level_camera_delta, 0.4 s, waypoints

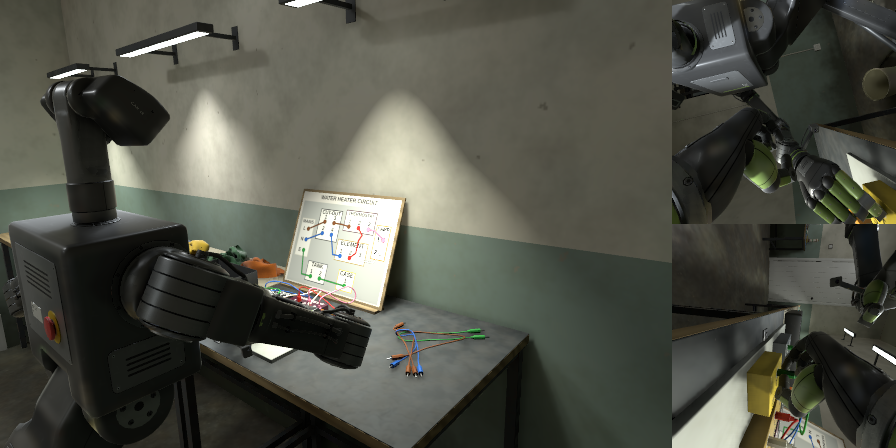R -266 510 1136, 11 60 79, -97 -11 22, 0, tips 16 35 106, 18 56 109, 7 45 63, -10 43 56, -22 42 51. L -333 401 1037, 90 43 -10, 5 13 99, 12, tips 17 -28 106, 17 -66 108, 6 -44 74, -10 -41 66, -21 -39 59. Base. Camera 564, -1 21 98, 100 4 0

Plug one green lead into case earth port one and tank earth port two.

R500508499498500500499t505523482i507474476m500500501r500500499l501500500 L500500500500500500499t500500500i499499499m500501500r500500499l500500499 B500500500
